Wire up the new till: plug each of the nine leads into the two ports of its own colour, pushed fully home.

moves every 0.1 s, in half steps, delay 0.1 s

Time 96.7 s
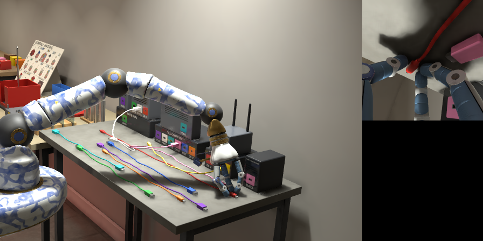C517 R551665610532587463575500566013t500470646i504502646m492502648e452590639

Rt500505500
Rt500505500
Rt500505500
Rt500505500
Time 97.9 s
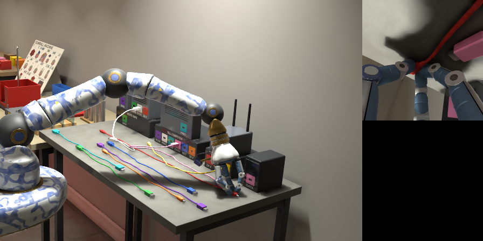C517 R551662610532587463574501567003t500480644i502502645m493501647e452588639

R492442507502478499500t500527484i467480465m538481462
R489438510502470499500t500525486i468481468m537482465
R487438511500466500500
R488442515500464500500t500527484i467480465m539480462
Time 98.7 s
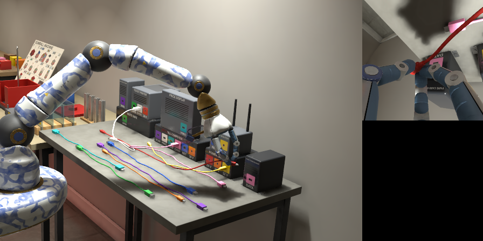C517 R546639616546587483535500594004t500480645i502502645m493501647e438565631

R475480530500464500500t500531480i464479458m541479455
R471486533500464500500t500527484i467480465m539480462
R470492536500464500500
R469498538500464500500t500531480i464479458m541479455
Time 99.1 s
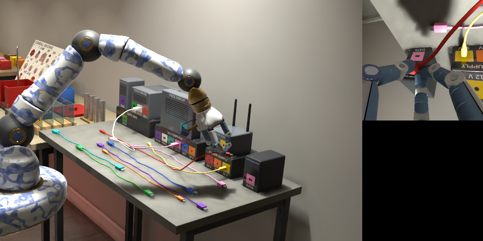C517 R540636624549587496508500600004t500480645i502502645m493501647e431558626

R468504541500464500500t500534477i461477452m544478448
R466508542501464502500t500534476i461477450m544477446
R465512544501464502500t500530482i465479460m541479457
R465512544500464500500t500530481i464479459m541479455
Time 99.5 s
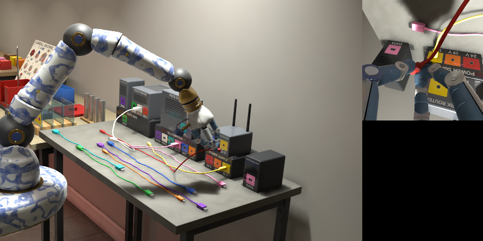C517 R533638633548587509481500598004t500480645i502502645m493501647e426553622

R465514544500464500500t500527484i467480465m539481461
R466516542500464500500t500526485i468481466m538481463
R468520541501464502500t500525486i469481468m537481465
R470526540501464502500m537481464
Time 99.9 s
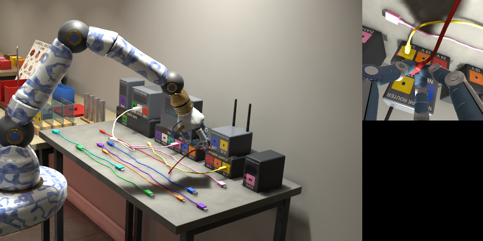C517 R525642643544587522455501589004t500480645i502502645m493501647e424551618

R473538537501466502500t500527484i467480465m539481461e512506492
R485550531500474500500t500526485i468481467m537482464
R500560525500482500500
R506556517500490500500
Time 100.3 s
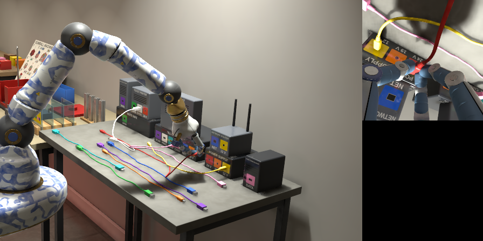C517 R521650650539587529439501579004t500480645i502502645m493501647e426553617

R508542510t500527484i467480465m539481461
R506522504502500499500t500528483i466480463m539480460
Rt500526485i468481467m537481464
hold
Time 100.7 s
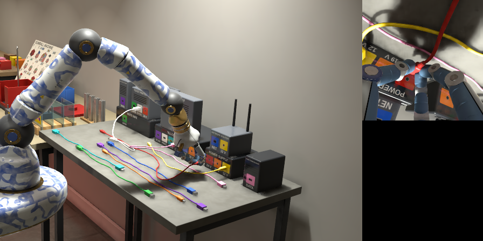C517 R523658652538587531437500577004t500480645i502502645m493501647e433557616

hold
hold
R501500504500498500500
R505498507
R507498508500496500500
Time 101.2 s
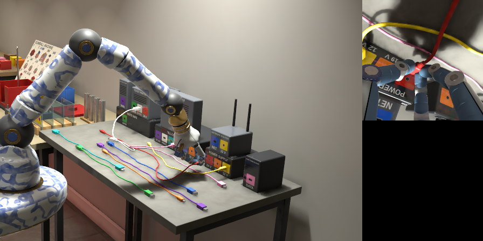C517 R523658652538587531436500577004t500480645i502502645m493501647e433557616

R507498508500496500500
R505498509500496500500
R505498509500496500500
R507498508500496500500
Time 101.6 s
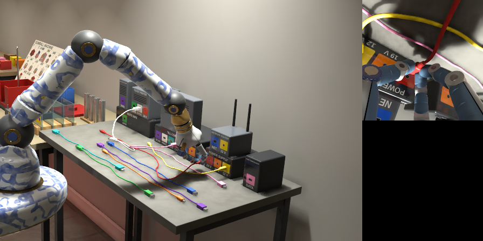C517 R524658654537587532434500575004t500480645i502502645m493501647e434558617

R507498508500496500500
R507498508500496500500
R506500506
R508500506
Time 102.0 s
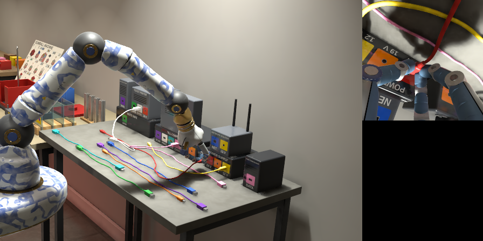C517 R526658656536587533432500573004t500480645i502502645m493501647e436560617

R508500506
R508500506
R509500507
R509500507t500529482i465479461m540480458
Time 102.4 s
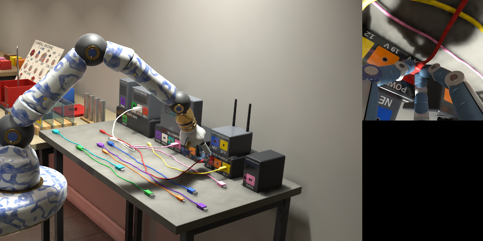C517 R527658657535587533432500573004t500480645i502502645m493501647e437561618

R512500509t500532479i463478455m543478451
R500500500t500535475i460477448m545477444
Rm544477445
hold
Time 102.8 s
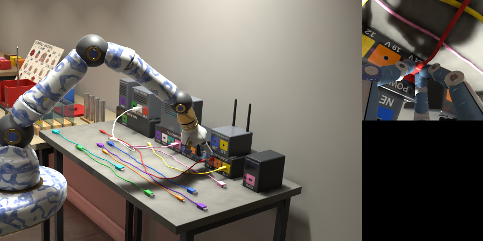C517 R528658658536587533432500573004t500480645i501502645m493501647e437561618

Ri461476449
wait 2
R503500503
R506500506
R509500507t500532480i463478456m543478452
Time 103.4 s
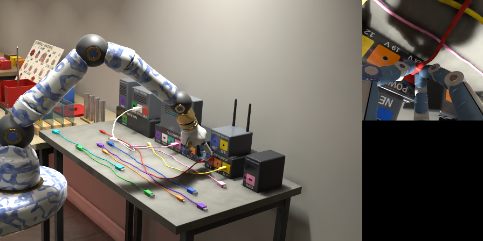C517 R528658658535587533432500573003t500481644i502502645m493501647e437561618

R510502509t500534476i461476449m545477445
R510502509
R510500509
hold
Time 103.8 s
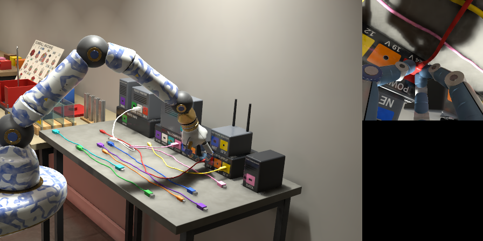C517 R529658658535588533432500573003t500481644i502502645m493501647e438562619

hold
R506500504
R501500502
R500500500
hold
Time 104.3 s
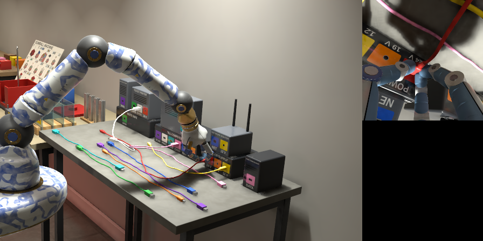C517 R529658658536587533432500573003t500481644i502502645m493501647e438562618

hold
Rt500502496i486491487m521491484
Rt500479499i502500499m503501497
R503500501t500481497
Rt500479498
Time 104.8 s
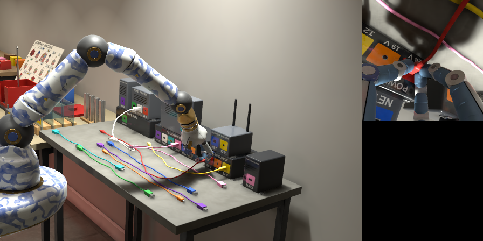C517 R529658659536587533432500573011t500471643i504501645m493501646e438562619

Rt500492501
Rt500502503
Rt500508503
hold
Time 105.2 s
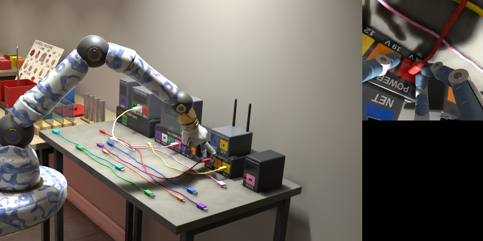C517 R529658658536587533432500573020t500460644i505503645m492503646e438562618

Rt500504501
Rt500501501
Rt500499501
Rt500499501
R499498498
R491486493
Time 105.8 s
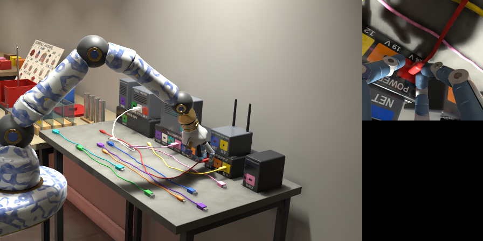C517 R529658658536587533432500573017t500465646i505503645m492503646e438562618

R486474484501496502500
R492472471504488505500
R501476461507480508500
R509478454508474512500
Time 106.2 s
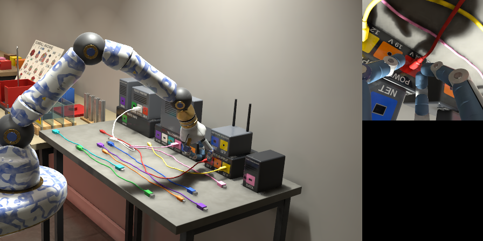C517 R527653654532587537428497569017t500465646i506503645m493503646e437560612

R512480449508470512500
R514482449509468514500
R514482449507468514500
R516484450505468515500
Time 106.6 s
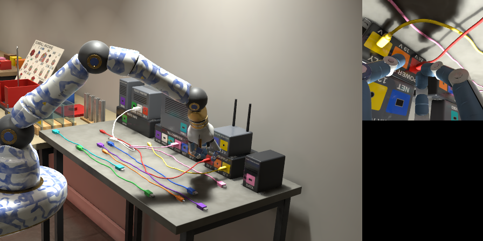C517 R529649643514587548415486550017t500465646i506503645m493503646e445568603

R514486450505470515500
R514490450505470515500
R516494454505470515500
R515506463503472516500
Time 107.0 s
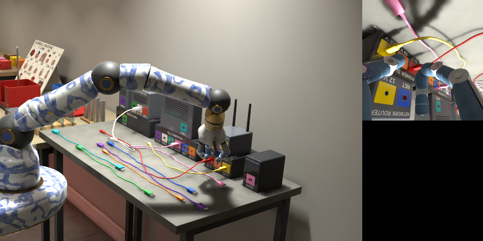C517 R532646633493585552408475528017t500465646i506503645m493503646e457586599

R507512476502482512500
hold
R496502501501498502500
R499500503500498500500
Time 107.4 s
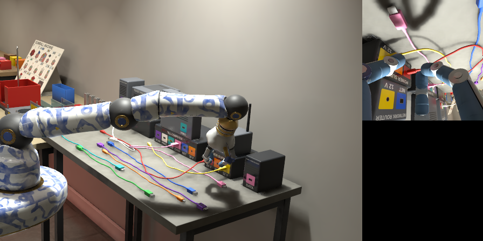C517 R532647628481584551407468518017t500465646i506503645m493503646e463604600

hold
hold
hold
R499502498503504503500
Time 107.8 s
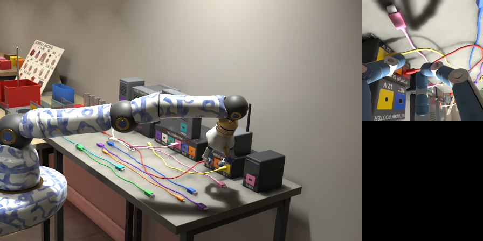C517 R532647628481584551407469517017t500465646i506503645m493503646e464606601

R501504496506510504500
R502508493508516506500
R499508492513520506500
R500510489516522509500
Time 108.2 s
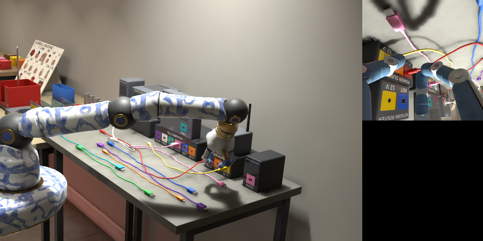C517 R533648627483580557410464523017t500465646i506503645m493503646e461599596

R500510489516526509500
R504508494515528507500
R506506498517526507500
R515514505515522505500
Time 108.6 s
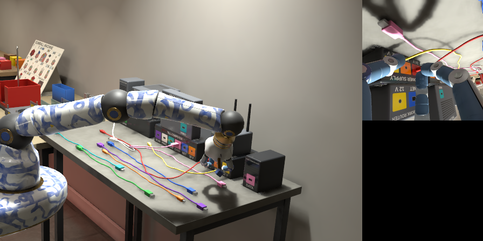C517 R533650626490572569418455535017t500465646i506503645m493503646e458594589

R521522512512518504500
R521526516507510502500
R517524513
R510514509
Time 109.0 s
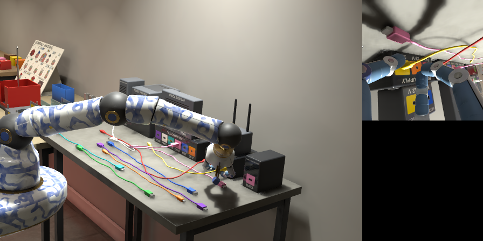C517 R538655629496566575424450540017t500465646i506503645m493503646e460599589

hold
R499500498
hold
hold
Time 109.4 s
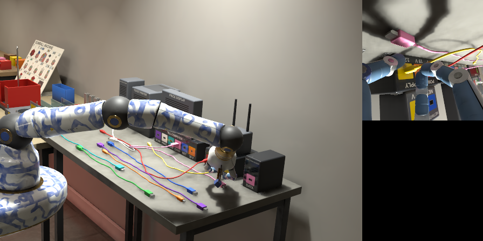C517 R538656629496566575423450540017t500465646i506503645m493503646e460600589

hold
R503502501
R505506502
R505508502
R503508503
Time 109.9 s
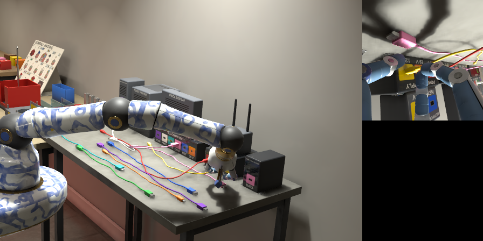C517 R539657630496566575423450540017t500465646i506503645m493503646e461602590

R503510503
R503510501
R500510500
R500508500
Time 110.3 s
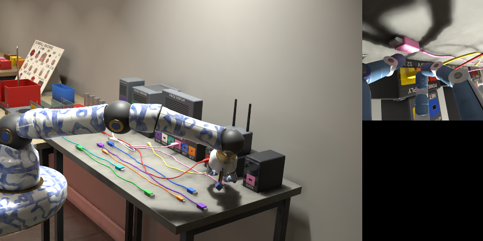C517 R540659630496566575423450540017t500465646i506503645m493503646e462603590

R500508500
R500508500
R500506500
R500506500
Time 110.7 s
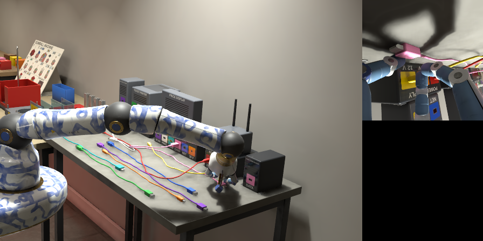C517 R540661630496566575423450540017t500465646i506503645m493503646e462604590

R500506500
R500508500
R500500500
Rt500497501
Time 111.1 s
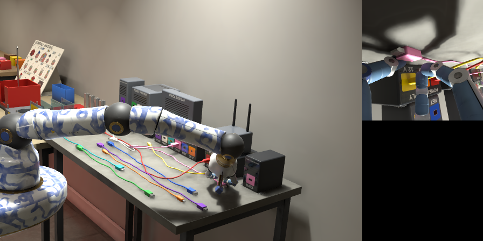C517 R540662630497566575423450540016t500466646i506503645m493503646e462605590

Rt500496501
hold
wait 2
R498500501
R494500496
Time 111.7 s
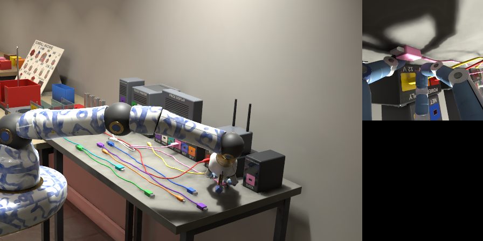C517 R540661630496566575423450540017t500465646i506503645m493503646e462604590

R488498489498502501500
R484498484498504501500t500499501
R481500483496506499500
R480500486491506499500t500501500
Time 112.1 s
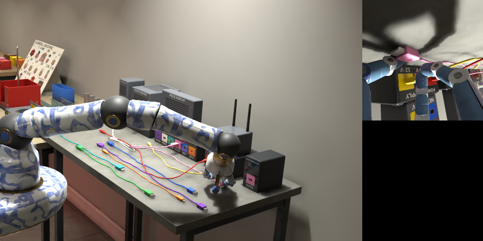C517 R537661627499568574424451543017t500464647i506503645m493503646e459596587

R478500485489508500500t500501499
R478500486489512500500t500502499
R481500488487514500500t500501499
R483500489485514501500t500499500
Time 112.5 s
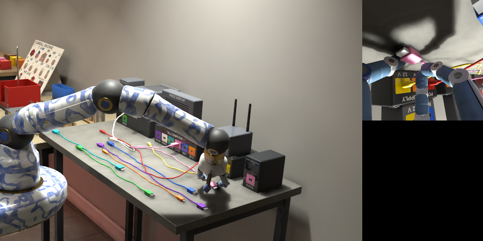C517 R532661624505573568428455553016t500466646i506503645m493503646e453585586

R488498491487512500500
R494484496491508499500
R497472499496508499500
R501476502495516498500
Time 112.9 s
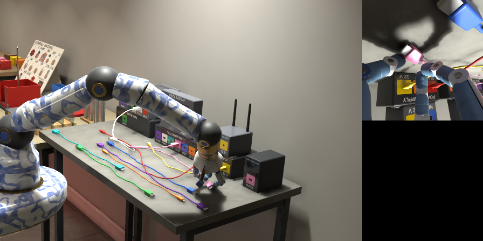C517 R531659623510578562433459562017t500465646i506503645m493503646e449577587

R501488502494524496500
R501496502494530496500
R500500500492532494500
R501500502490534495500
